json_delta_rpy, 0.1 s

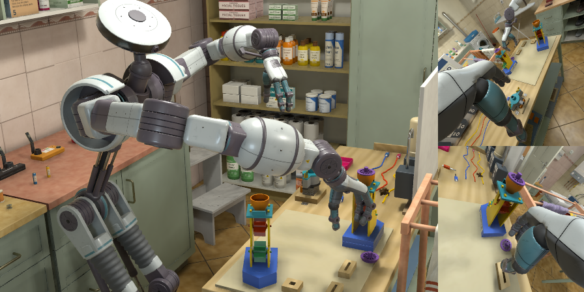R 845 -130 996, -2 0 -100, 64 77 -1, 64, tips 21 16 153, 30 100 154, 5 100 154. L 469 362 1195, 0 0 -100, -72 70 0, 119, tips 22 14 152, 30 -130 154, 6 -130 154. Camera 1132 -1714 1784, -38 87 -33, 92 38 -4

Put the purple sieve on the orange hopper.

{"right": {"position": {"x": 13.3, "y": 6.8, "z": -12.6}, "rotation": {"roll": 0.0, "pitch": 0.2, "yaw": -3.7}}, "left": {"position": {"x": 0.1, "y": -0.1, "z": 0.0}}}
